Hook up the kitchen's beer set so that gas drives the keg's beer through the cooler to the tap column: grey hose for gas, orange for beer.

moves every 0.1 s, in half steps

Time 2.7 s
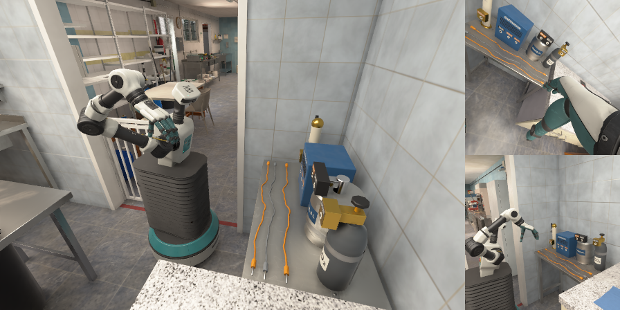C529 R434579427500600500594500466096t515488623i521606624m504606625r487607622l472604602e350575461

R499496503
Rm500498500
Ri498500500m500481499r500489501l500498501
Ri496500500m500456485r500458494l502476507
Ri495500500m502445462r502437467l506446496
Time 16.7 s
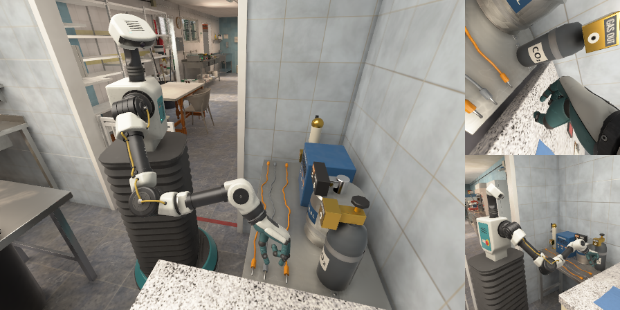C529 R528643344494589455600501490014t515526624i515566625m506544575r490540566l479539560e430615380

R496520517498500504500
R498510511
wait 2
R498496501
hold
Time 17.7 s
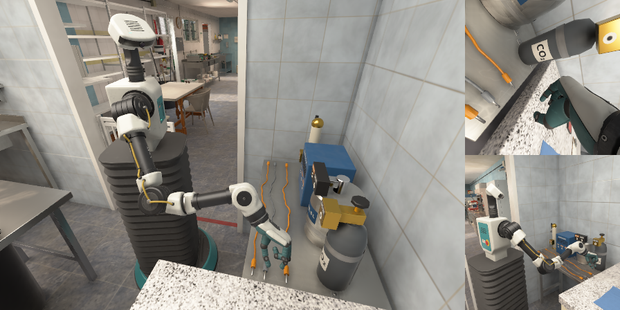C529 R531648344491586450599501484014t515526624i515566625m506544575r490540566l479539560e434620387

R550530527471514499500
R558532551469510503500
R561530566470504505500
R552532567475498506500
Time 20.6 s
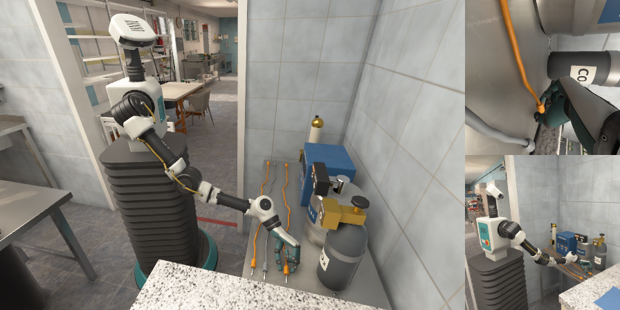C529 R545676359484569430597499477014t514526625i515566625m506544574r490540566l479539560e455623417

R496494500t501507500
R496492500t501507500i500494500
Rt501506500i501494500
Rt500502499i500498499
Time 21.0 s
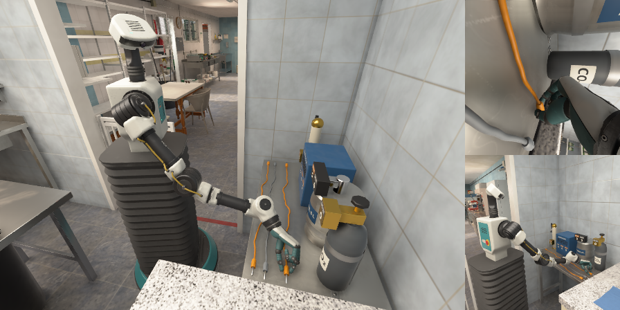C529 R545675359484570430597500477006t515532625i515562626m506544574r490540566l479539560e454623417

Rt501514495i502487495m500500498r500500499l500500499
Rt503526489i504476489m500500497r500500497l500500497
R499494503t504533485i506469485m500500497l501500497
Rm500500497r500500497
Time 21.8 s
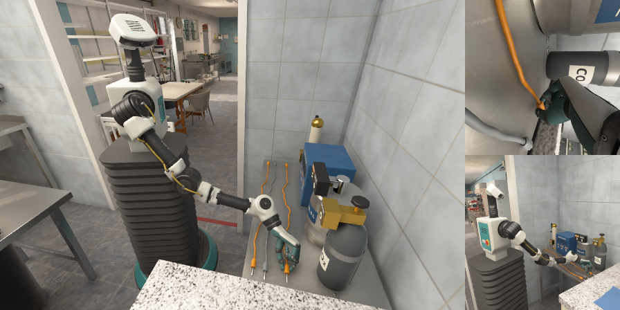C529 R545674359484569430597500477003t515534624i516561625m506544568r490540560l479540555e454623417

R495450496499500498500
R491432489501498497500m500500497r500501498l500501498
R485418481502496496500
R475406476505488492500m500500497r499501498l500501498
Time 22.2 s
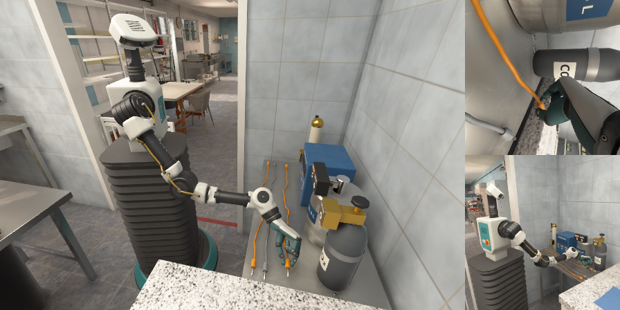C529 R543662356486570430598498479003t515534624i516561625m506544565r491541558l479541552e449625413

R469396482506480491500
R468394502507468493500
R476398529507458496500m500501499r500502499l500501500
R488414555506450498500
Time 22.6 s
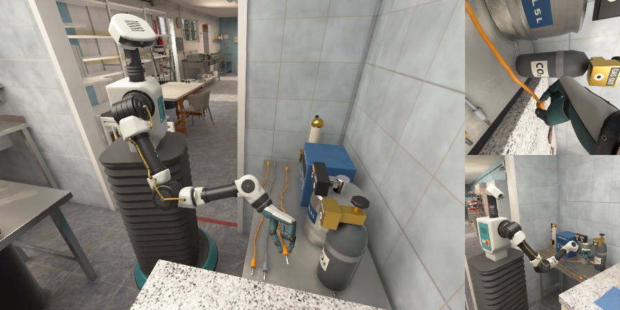C529 R538642356504574433600494500003t515534624i516561625m507544563r490542556l478541551e437627400

R501432573507446503500
R511450581508442505500
R520460584509442504500
R526468585508444502500
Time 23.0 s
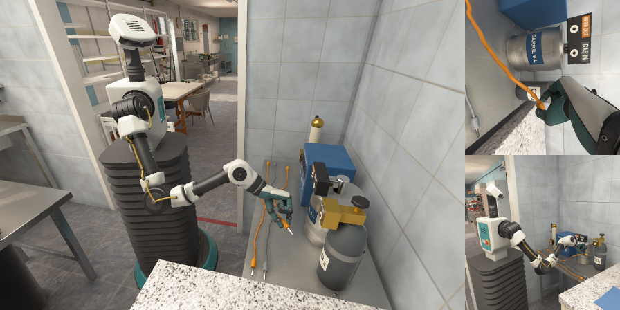C529 R541631372528577443592495539004t514535624i516561625m507545562r490543556l478542551e434624394

R531468587509444499500
R534468590510444496500
R536464591511444491500
R535460592511444488500
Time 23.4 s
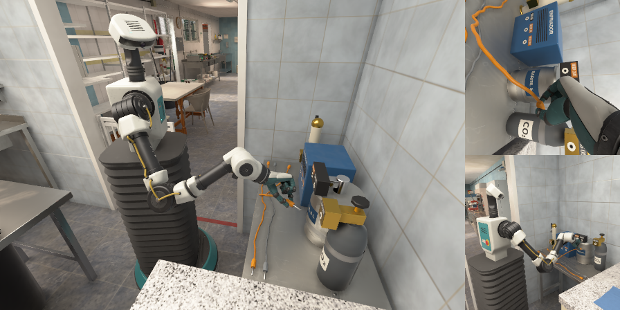C529 R548625391549579462570491571004t514535624i516561625m507545562r490543556l478542551e438622394

R532452591509446485500
R526450585508452483500
R521450577508458483500
R515454564508464483500
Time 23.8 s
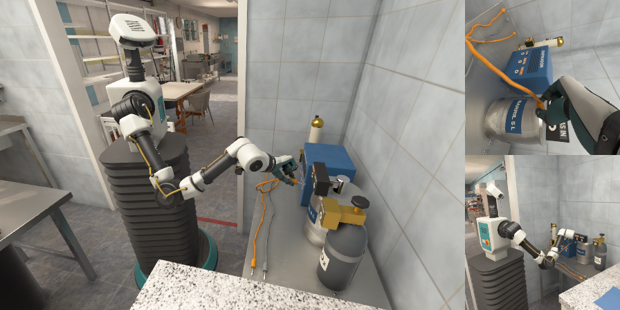C529 R555616409567573487539481590004t514535624i516561625m507545562r490543556l478542551e445620396

R510462548506472484500t506531486
R504470536504480488500
R502478525503488493500
R501484516502492496500
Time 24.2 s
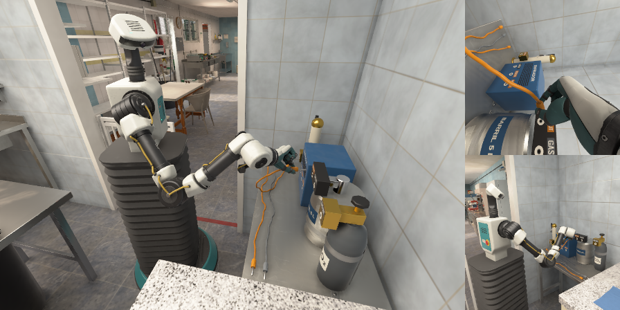C529 R556610417574568500523475594004t515534624i516561625m507545562r490543556l478542551e448618396

hold
hold
hold
hold
R499500498
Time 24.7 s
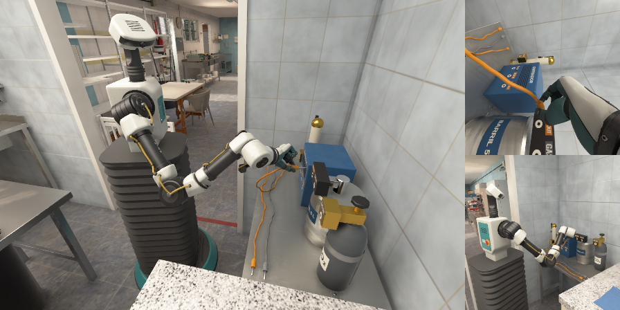C529 R557609418574567502521474594004t515534624i516561625m507545562r490543556l478542551e448618396

R501502494499500503500
R502502492500500504500
R502500492500500504500
R501502494
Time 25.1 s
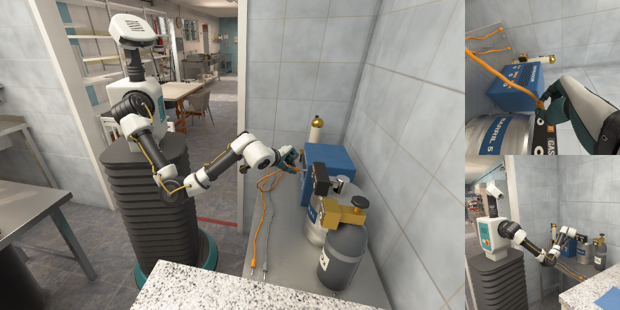C529 R557610416573569502522474594004t515534624i516561625m507545562r490543556l478542551e449617395

R503502493502500503500
R503502493
R503502493499500503500
R503502493499500503500
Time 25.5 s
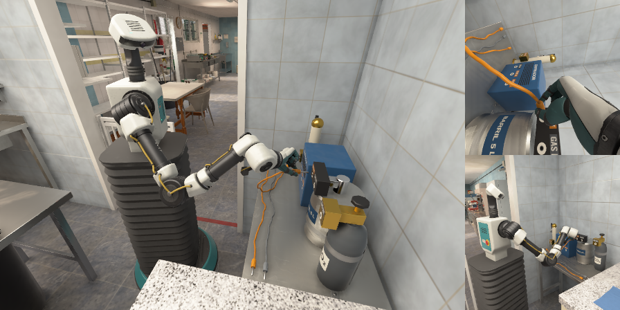C529 R558611414571570502522474594004t515534624i516561625m507545562r490543556l478542551e449616395

R504502495
R504500495501498502500
R507500496
R507498496
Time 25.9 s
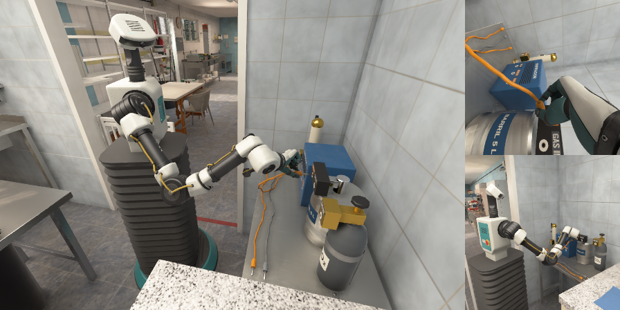C529 R560612413570571503522474594004t515534624i516561625m507545562r490543556l478542551e451615394

R507498500
R507496500
R510494501
R509496499
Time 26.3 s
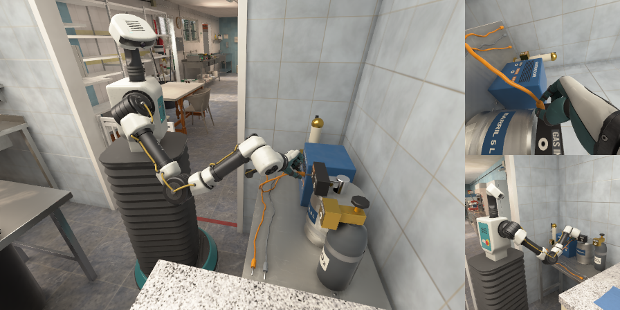C529 R562613412570571503522474594004t515534624i516561625m507545562r490543556l478542551e453614396

R506496501
hold
hold
hold
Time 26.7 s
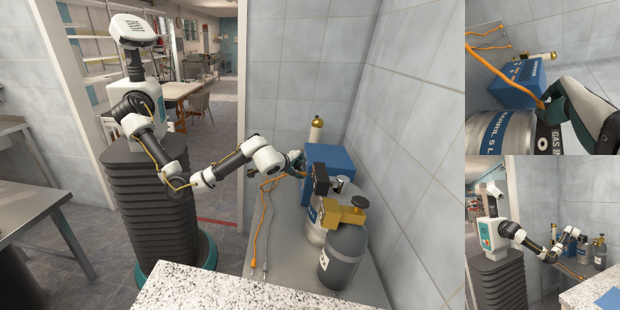C529 R563613412570571503522474594004t515534624i516561625m507545562r490543556l478542551e454614396

R503496501
R508496497
R512496497
R512496497
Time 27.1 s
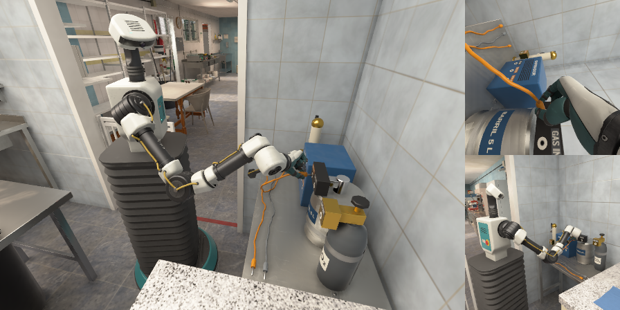C529 R564612412570571503522474594004t516534624i516560625m507545562r490543556l478542551e455613397

R514496496498502501500
R515496498
R512498497
R512496497
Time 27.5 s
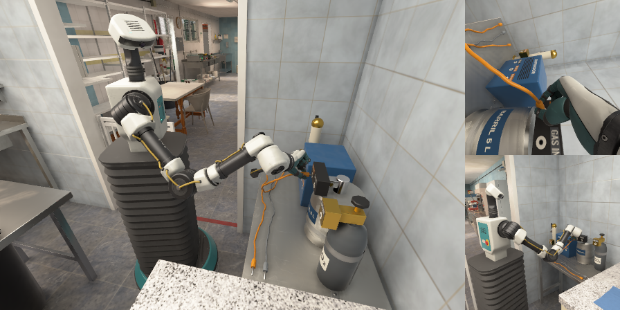C529 R566612411570572503522475594004t517534624i516560625m507545562r490543556l478542551e457612398

hold
hold
hold
hold
R508500497t502529487i505470486
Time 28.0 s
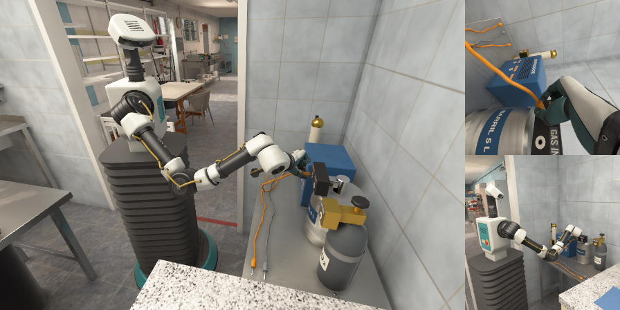C529 R566612411570572503522474594004t517534624i516560625m507545562r490543556l478542551e458611398

R504500500t500515495i502485495
R498500501t500499500i500501500
R497500502t500498500i500502500
R495500503t501496500i500503500
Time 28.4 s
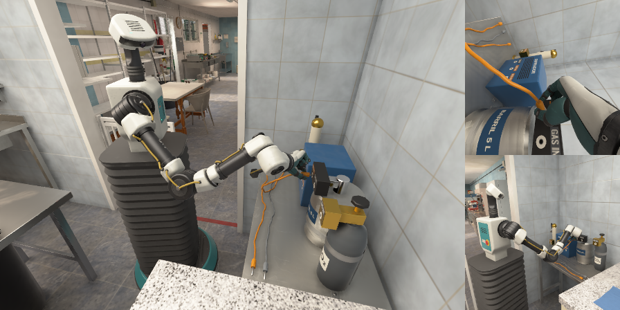C529 R566612411570571503523475594007t517533624i516563625m507545562r490543556l478542551e457612398

R485500507
R474502512i500501500
R468502513t500498500m500500501
R473500510t499498500i499500500m500499505r500499502l500500503
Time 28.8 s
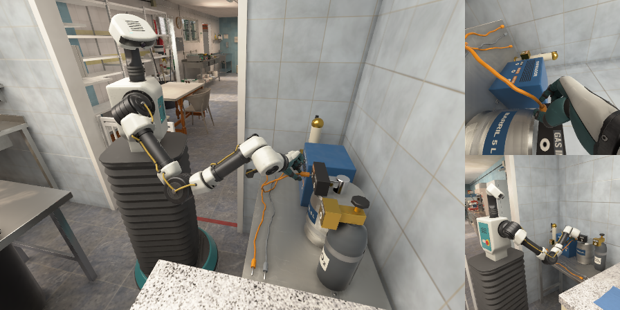C529 R562614413570572502523475594011t517529624i516565625m507545563r490543556l478542551e453614396

R484498505t498499500m500499506r500498506l501498505
Ri499500500r500499504l501497504
Rm500498504r500497504l501498504
Rm500498504r500498504l501499503
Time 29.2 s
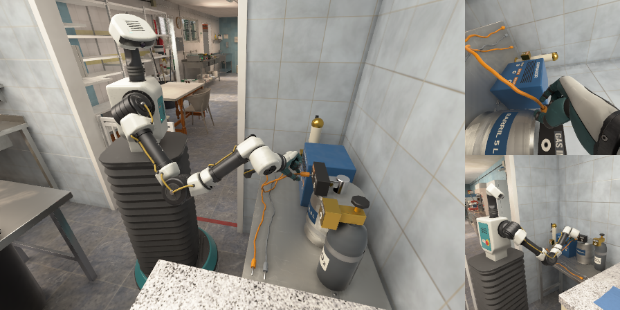C529 R561614413570572502523475594011t516528624i515565625m507543569r490541561l479539556e451615396

hold
Rt499505500i500495500m500501504r500501503l500500502
Rr500501502
Ri501495500
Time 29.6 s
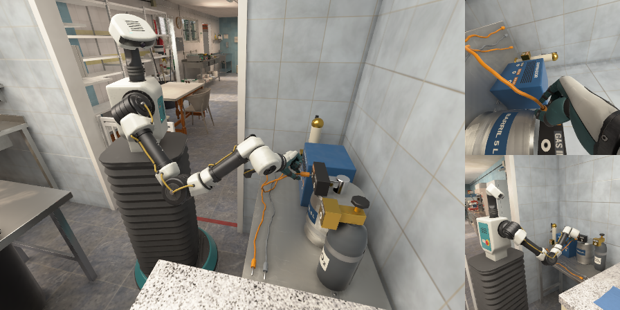C529 R560614413570572502523475594005t515532624i515561626m507543574r490540566l479539559e451615396

Rt500504500i501495500
Rt500504500i500495500
Rt500504500i500495500
Rt500504500i500495500
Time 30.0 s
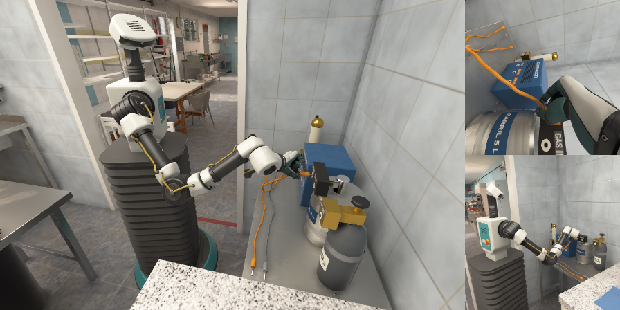C529 R561614413570572502523475594000t515537624i516556626m507543574r490540566l479539559e451615396

Rt500504500i501494499
Rt500505500i501493499
Rt500506499i501493498
Rt500503499i501495499
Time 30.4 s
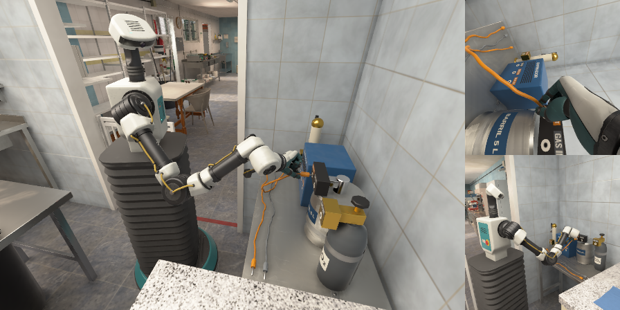C529 R560614413570571502523475594000t515538625i516555627m507543574r490540566l479539559e451615396

Rt502518493i504480492m500500498r500500499l500500499
Rt504533484i507466482m500500497r500500497l501500497
Rt506542476i510458473m500500497
R501498502m500500497r500500497l501501497
R507496500m500500497r500500497l501500498
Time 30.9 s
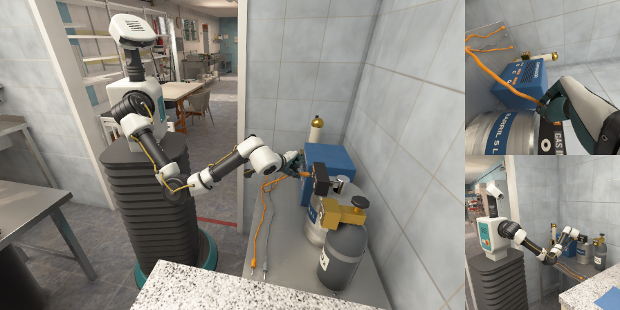C529 R561614413570572502523475594000t515540624i517552625m507543571r490540563l479539556e452615396

R515494498m500500497l500500498
R518494495m500500497r500500497l500500498
R525494494m500500497l500500498
R531494492m500500497r500501497l500501498
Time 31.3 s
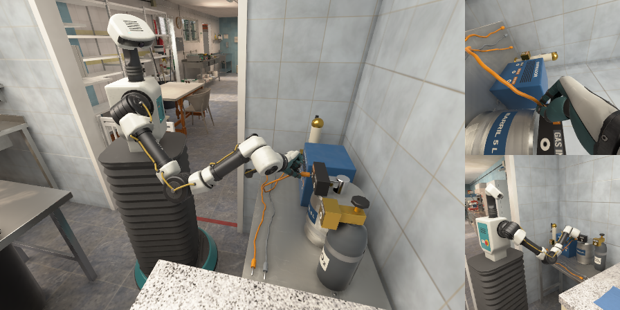C529 R562613412570572503522474594000t515540624i517552625m507543567r490540559l479540554e454614397

R533496493m500500497l500501498
R531496492
R526494493t505539478i508461475m500501498r499501499l500501499
Rt506539477i509461474l500501499
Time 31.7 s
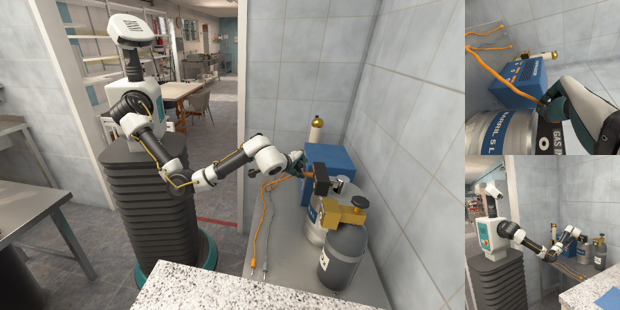C529 R564613412569572503522474594000t516540624i517551625m507544564r490541557l478541552e456612398

R521496496m500501499r500501499
R510500501r500501499
R501500502r500502499
R495500503t505538479i508462476
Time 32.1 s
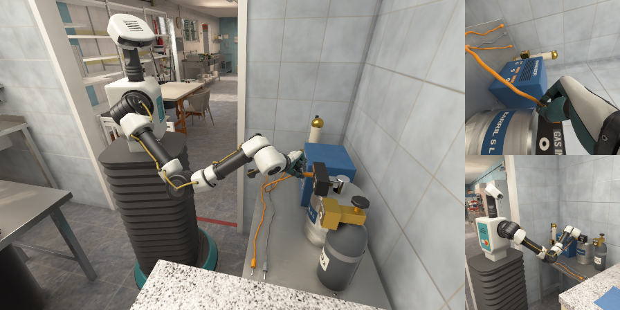C529 R564614412570572503523475594000t515540624i517551625m507545563r490542556l478542551e455613397

R493498504t505539478i508461475
Rt506539477i509461474
R498498504i509460474
hold
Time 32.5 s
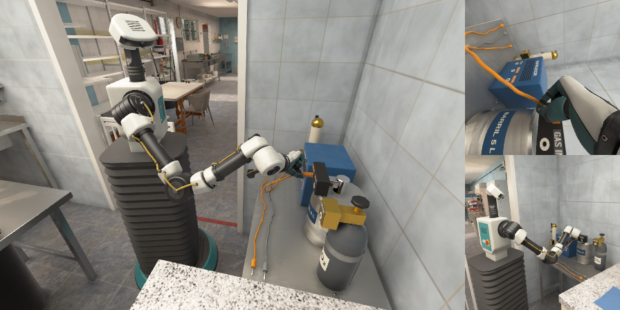C529 R563614412570571502523475594000t515540624i517552625m507545563r490543556l478542551e454614397

hold
Rt504534482i507466480m500501499
R497498502t504530486i506470484r500500499l500501499
Rt503519492i504481491m500500502r500499502l500500501
R494496502t501500498i500501498m500499506r500499504l501499503
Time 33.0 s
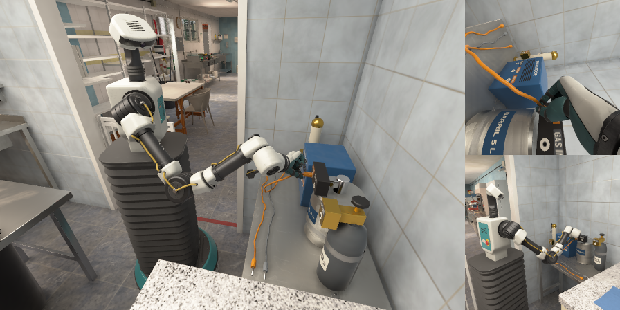C529 R563614412570571502523475594000t515540624i517552625m507545563r490542557l478542551e454614397

Rt500487500i498514500m500497509r500498509l501496506
R492492503t500485501i498517500m500499506r500499505l501498507
R489486502t500487501i498516500
R486482500t500495500i500506500m500500502r500500502
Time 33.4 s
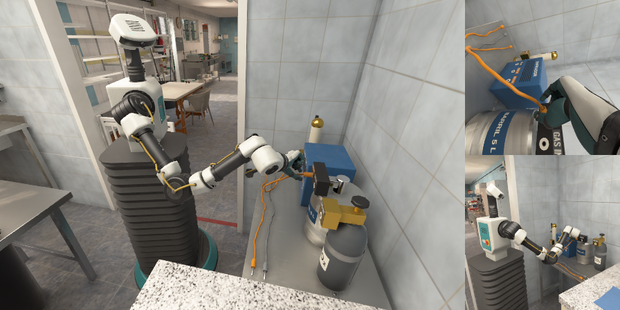C529 R562613412570572502523475594016t515526624i515569625m507543571r490541563l479539559e453614396

R475474497i500500501l500500501
R462472493500504500500i500498500m499500502r500500502
R452486476497516507500i500498500m499500502r500500502
R444506457494530513500r500499501
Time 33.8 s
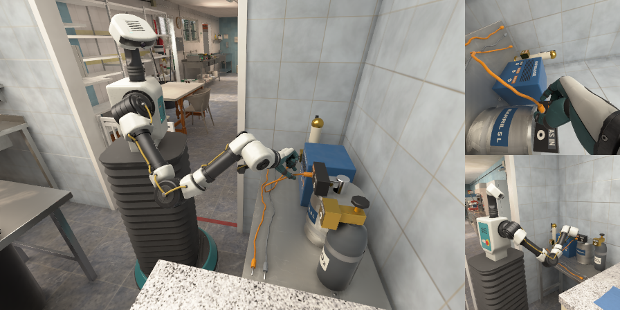C529 R554610408568574496531477592015t515526624i515568625m506543573r490541566l479539559e447614390

R447524439492542517500m500501501
R453532430491548515500m500501501
R460532426490552511500
R462530425491554508500
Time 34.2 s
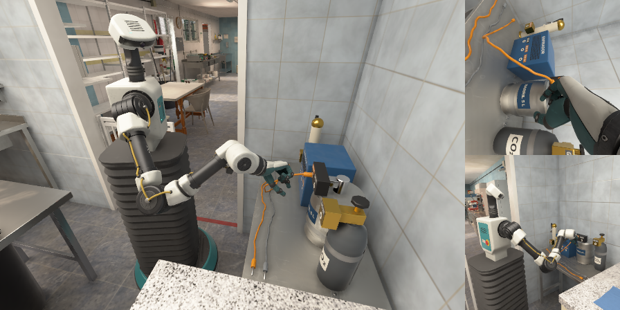C529 R544617392554579470562486577015t515526624i515568626m506544574r490540566l479539559e435616383

R463526427492554505500
R465526427491554501500
R472528430493554497500
R477534430493556497500
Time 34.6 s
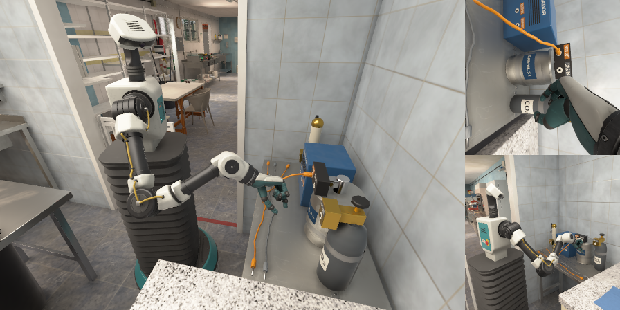C529 R537623375538577449587489548015t515526624i515568626m506544574r490540566l479539559e427618382

R480544432494556499500
R483556440494556502500
R484572449494556506500
R483582461494554509500
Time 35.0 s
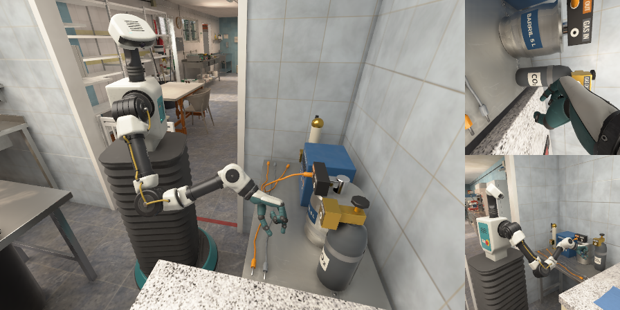C529 R532636362513576436599492511015t515526624i515568626m506544574r490540566l479539559e427625392

R480592480490554511500
R479598497489550512500
R483594514488538510500
R487580517489522509500
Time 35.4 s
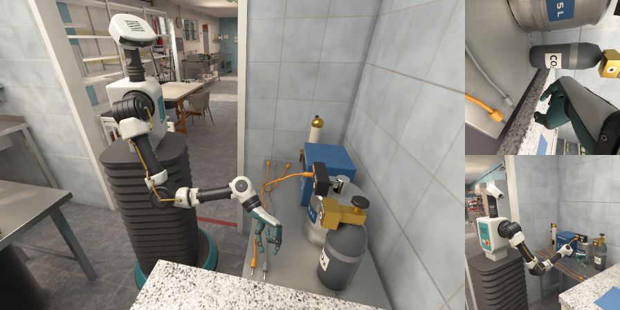C529 R527655361487571430598499480015t515526624i515568626m506544574r490540566l479539559e432632408

R492564514494510506500
R497548507498504501500
R497532502
R497522502
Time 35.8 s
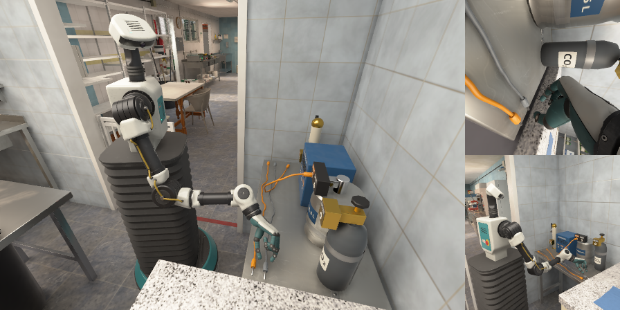C529 R526665362484569430597500477015t515526624i515568626m506544574r490540566l479539559e433633413

hold
hold
hold
R501512502
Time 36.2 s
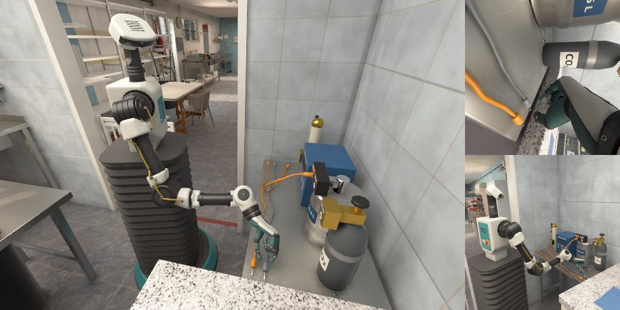C529 R527666362484569430597500478015t515526624i515568626m506544574r490540566l479539559e432633413

R503528501
R502534503
R501528502500500500500
R498520501
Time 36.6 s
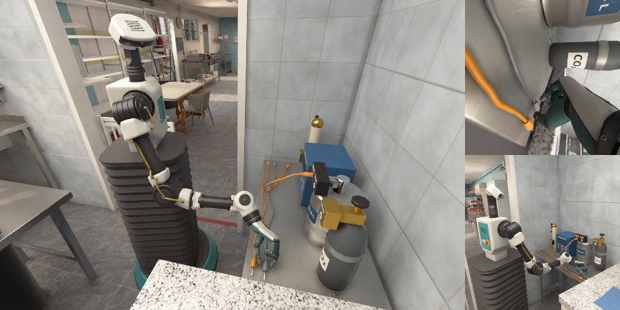C529 R527673362484569430597500477015t515526624i515568626m506544574r490540566l479539559e433633415

R498512501
R498508501
hold
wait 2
Rt500504500i500495500
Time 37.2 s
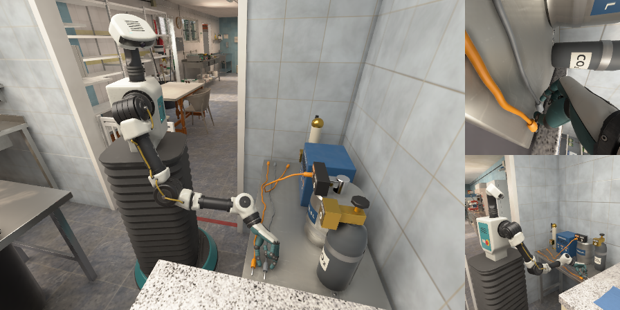C529 R527675362484569430597500477015t515526624i515568626m506544574r490540566l479539559e434633415

hold
Rt500504500i500494500
Rt500503500i501494500
Rt500503500i501494500
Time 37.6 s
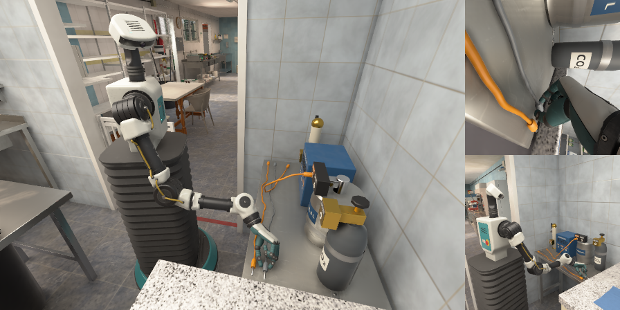C529 R527675362484570430597500477008t515530624i515562626m506544574r490540566l479539559e434633415

Rt500503501i500498500
Rt501506498i501492497
Rt502518494i503480492m500500497r500501498l500500498
R498498501t503529487i506470485r500500497l501500497
